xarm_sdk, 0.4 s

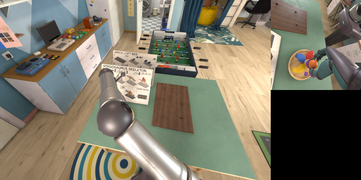R 387 432 182, 11 23 -97, -39 -88 -26, 31, tips 16 21 124, 25 67 125, 6 66 126, -10 42 56, -22 42 51. Base. Camera 5 173 811, 63 24 -74, 36 -93 0
arm.set_servo_cartesian([387.5, 432.1, 181.9, -165.0, -0.3, -24.2])
arm.set_gripper_position(276)
arm.move_thumb(16.1, 20.6, 123.9)
arm.move_index(24.6, 67.1, 125.5)
arm.move_middle(6.3, 66.4, 126.1)
arm.move_ring(-9.9, 41.9, 56.1)
arm.move_little(-21.9, 41.6, 50.8)
base.move(0.0, 0.0, 0.0)

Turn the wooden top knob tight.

arm.set_servo_cartesian([386.2, 434.2, 181.0, -164.8, 0.1, -27.3])
arm.set_gripper_position(415)
arm.move_thumb(15.0, 16.6, 123.8)
arm.move_index(23.3, 78.6, 125.2)
arm.move_middle(6.3, 77.2, 125.9)
arm.move_ring(-9.8, 40.5, 64.1)
arm.move_little(-20.9, 39.2, 57.8)
base.move(0.2, 0.0, 0.0)
